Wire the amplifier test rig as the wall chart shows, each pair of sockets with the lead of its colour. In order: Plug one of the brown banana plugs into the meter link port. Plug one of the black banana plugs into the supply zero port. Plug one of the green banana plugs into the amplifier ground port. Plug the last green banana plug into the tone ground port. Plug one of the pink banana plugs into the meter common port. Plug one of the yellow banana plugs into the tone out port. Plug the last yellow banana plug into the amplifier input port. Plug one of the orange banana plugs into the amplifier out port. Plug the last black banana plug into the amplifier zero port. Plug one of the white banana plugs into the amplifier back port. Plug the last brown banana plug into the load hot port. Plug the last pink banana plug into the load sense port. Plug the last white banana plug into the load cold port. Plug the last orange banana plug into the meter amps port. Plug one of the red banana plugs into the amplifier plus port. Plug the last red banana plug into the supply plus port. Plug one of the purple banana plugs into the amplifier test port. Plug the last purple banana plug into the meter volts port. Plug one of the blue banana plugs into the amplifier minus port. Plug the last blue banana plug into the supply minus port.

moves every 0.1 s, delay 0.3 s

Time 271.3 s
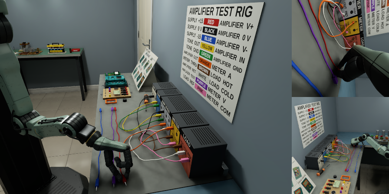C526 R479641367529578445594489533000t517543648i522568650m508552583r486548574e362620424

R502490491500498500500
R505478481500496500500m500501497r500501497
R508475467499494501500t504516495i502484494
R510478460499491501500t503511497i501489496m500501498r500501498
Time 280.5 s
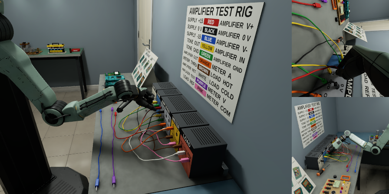C526 R511621462574567510487500599000t521546649i522564651m508552590r486548580e396611428

R511501502t499511497i502490497r500501498
R511501500t499512497i502489497m500500498
Rt499513496i502489496r500500498
R511502501t499514495i502488495m500500498
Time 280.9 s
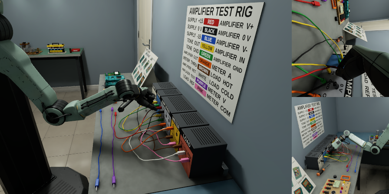C526 R512621463573567510487500599000t521545649i522562650m508553585r486549576e398610428

Rt499515495i502486495
Rt499516495i502485494r500500499
Rt499517494i501485494m500500499
Rt499518494i501484494r500501499
Rt499519493i502483493m500500499r500501499
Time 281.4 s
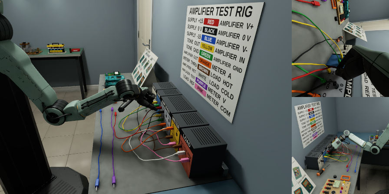C526 R512621463573567510487500599000t522546649i524561650m508553583r486549574e398610428

Rt500520493i503482493m500500499
Rt500521492i503481492m500500498r500500499
Rr500500499
R505502501t497517494i499486494m500500501r500499500
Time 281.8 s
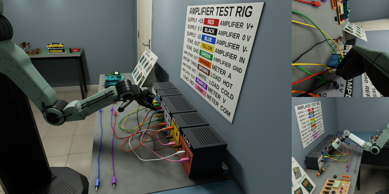C526 R512621463573567510487500599000t522546649i524560650m508553582r486550573e398610428

R502499500t499504498i500501499m500500505r500499504
R501499500t498494500i498513501m500500508r500499507
R500500500t498491500i498514500m500500507r500499507
R499498501t499490501i498515500
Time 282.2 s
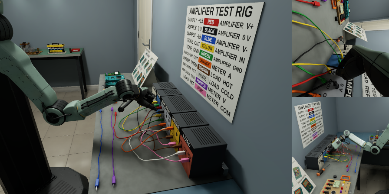C526 R512621463573567509487500599000t521546649i523560650m508553580r486550572e398610428

R498498500t500495501i499507500m500500502
R495493500500503503500t500499500i499502500
R492486501500508506500
R487484503501512508500i500498500
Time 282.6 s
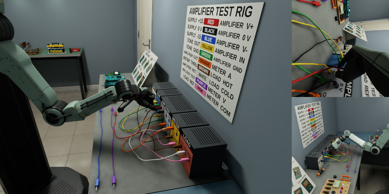C526 R512621462574567509488500599005t519538649i521574650m508552589r486548579e397611428

R483486503502514509500
R480489504503515510500
R479493504504515510500
R479496505504515510500
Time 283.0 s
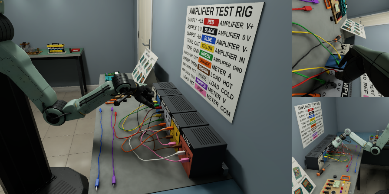C526 R508616463569572502498499600007t519538649i521576650m508552590r486548580e396611430

R478498505504515509500
R477500505505514509500
R478500505505515509500
R478502505505515510500
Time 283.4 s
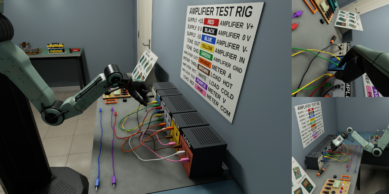C526 R498613464557582492522495597007t519538649i521575650m508552590r486548580e392613432

R479503505506515509500
R479504505506514509500
R479504505506514509500
R479504505506515509500
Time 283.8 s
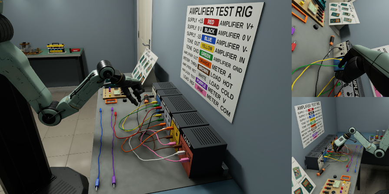C526 R487614466542590487544492589007t519538649i521575650m508552590r486548580e387615434

R480505505506515509500
R480506505506514509500
R481507505506514508500
R482508504507515508500
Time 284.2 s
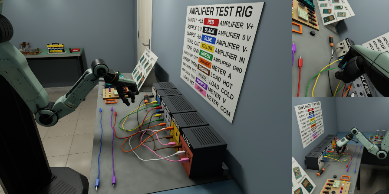C526 R477616468527596488564492576007t519538649i521575650m508552590r486548580e381617435

R483508504507515508500
R483509504507514508500
R484509504508514508500
R486510503508515507500
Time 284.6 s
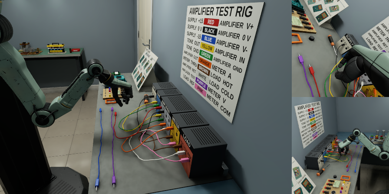C526 R468619470512599493581494559007t519538649i521575650m508552590r486548580e376618435

R487511502508515507500
R489512502508514506500
R491513501509514505500
R493513500508512504500
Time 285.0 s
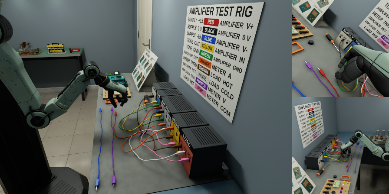C526 R461623472500600504592498538007t519538649i521575650m508552590r486548580e370619434

R497511499506509502500
R499507500503505501500
hold
R500500500
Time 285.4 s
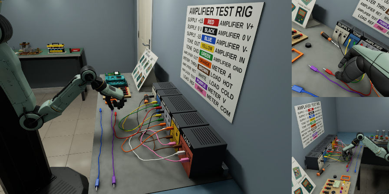C526 R456628474494598518598502519007t519538649i521575650m508552590r486548580e363620432

hold
hold
hold
hold
R499508508500502500500
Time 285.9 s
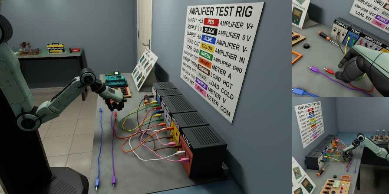C526 R456630474494598520599503514007t519538649i521575650m508552590r486548580e361621432

R498517514500504500500t501505499i501495499m500500499r500500499
R498519514500504500500t500501500i500499500m500501500r501500500
R499517510500504500500t500505499i500495499m500500499r500500499
R500516505t499498501i499502501m500500501r500500501
R500514502
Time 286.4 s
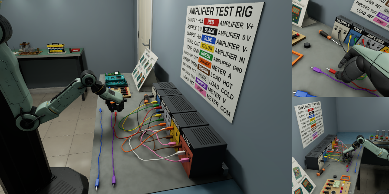C526 R456634477494598520599503511006t520538648i521574650m508552589r486548580e359621432

R500508500
R500502500t500499500i500501500
Rt500505500i500497500
Rt500506500i500495500
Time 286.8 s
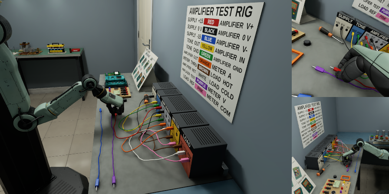C526 R456641480495598520600504508005t519539649i521573650m508552590r487548580e357621431

Rt500506500
Rt500501500i501494500
Rt501507497i501492497m500500499r500500499
Rt502515495i503486495m500499496r500500496
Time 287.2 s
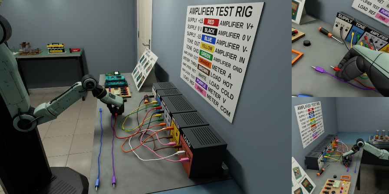C526 R456641480496598521600503508001t519542649i521571651m508553590r487548580e356621431

Rt502521493i503481492
Rm500500496r500500496
Rm500500496r500500497
Rm500500496r500500497
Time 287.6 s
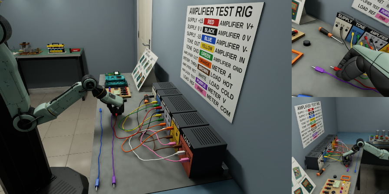C526 R456641479496598521600503508000t519544648i522569650m508552588r487548578e356621431

Rm500500496r500500497
Rm500500496r500501497
hold
R501493501500502500500t503518494m500500496r500501497
